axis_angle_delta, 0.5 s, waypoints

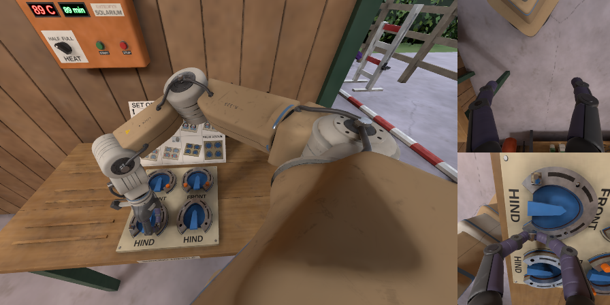R 387 -122 61, -4 5 -100, 61 -79 -7, 9, tips 0 -15 145, 0 10 146. L 307 315 96, 0 0 -100, -63 77 0, 126, tips 0 74 147, 0 -73 147. Base. Head -56 44. Camera 65 -67 610, 40 -60 -70, -83 -56 0

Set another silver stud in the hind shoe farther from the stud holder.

right position: 0.0 0.0 -0.4; rotation: 0.60 -0.77 -0.23 0.1; gripper: 0.0; thumb: 0.0 0.8 -0.4; index: 0.0 -1.3 -0.6
left position: 0.0 0.0 0.0; rotation: 0.18 -0.18 -0.97 0.5; thumb: 0.0 0.0 0.0; index: 0.0 0.0 0.0
base: 0.0 -0.1 0.0
